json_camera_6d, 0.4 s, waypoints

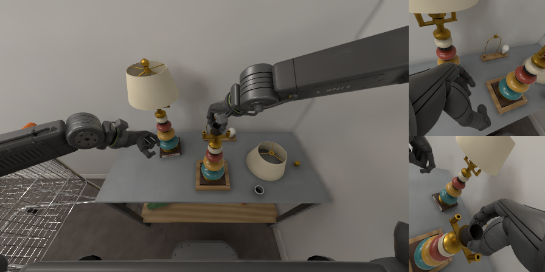R 41 -29 445, 0 67 75, -54 -63 56, 24, tips 8 21 104, 21 57 105, 6 59 105, -8 34 48, -18 34 43. L -161 50 473, 64 67 37, -3 50 -87, 23, tips 13 -15 91, 14 -64 91, 5 -37 63, -8 -33 55, -18 -33 50. Base. Head 0 48. Camera 657, 0 -67 -74
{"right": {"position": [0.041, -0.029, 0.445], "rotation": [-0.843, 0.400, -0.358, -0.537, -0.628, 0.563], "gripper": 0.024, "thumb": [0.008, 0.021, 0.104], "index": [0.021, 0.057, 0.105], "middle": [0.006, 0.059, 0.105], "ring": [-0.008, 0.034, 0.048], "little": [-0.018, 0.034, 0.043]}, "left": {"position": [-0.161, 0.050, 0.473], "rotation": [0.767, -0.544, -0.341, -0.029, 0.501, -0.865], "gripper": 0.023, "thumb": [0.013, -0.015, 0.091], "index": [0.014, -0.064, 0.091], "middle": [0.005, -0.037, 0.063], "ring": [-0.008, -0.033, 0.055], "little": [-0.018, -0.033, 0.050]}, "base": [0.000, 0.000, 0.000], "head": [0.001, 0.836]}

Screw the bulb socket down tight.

{"right": {"position": [0.041, -0.030, 0.445], "rotation": [-0.846, 0.398, -0.355, -0.533, -0.629, 0.566], "gripper": 0.012, "thumb": [0.007, 0.021, 0.104], "index": [0.021, 0.058, 0.105], "middle": [0.006, 0.060, 0.105], "ring": [-0.008, 0.034, 0.048], "little": [-0.018, 0.034, 0.043]}, "left": {"position": [-0.161, 0.050, 0.472], "rotation": [0.767, -0.544, -0.341, -0.029, 0.501, -0.865], "gripper": 0.024, "thumb": [0.013, -0.015, 0.091], "index": [0.014, -0.064, 0.091], "middle": [0.005, -0.037, 0.063], "ring": [-0.008, -0.033, 0.055], "little": [-0.018, -0.033, 0.049]}, "base": [0.000, 0.000, -0.001], "head": [0.001, 0.836]}
